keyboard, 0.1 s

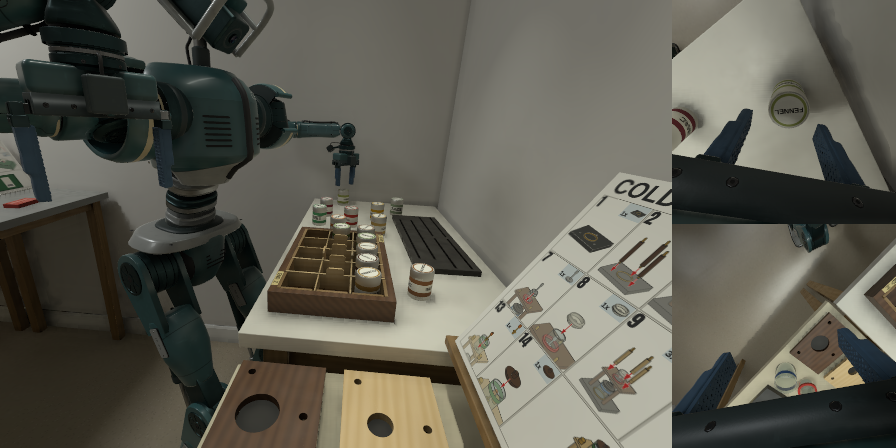R -260 84 362, -1 100 0, 65 0 76, 110. L 50 249 1304, 0 100 -1, 76 1 66, 66. Base. Camera 347, 2 32 95, 100 -5 0

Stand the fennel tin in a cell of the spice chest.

L> a1 f2 w1
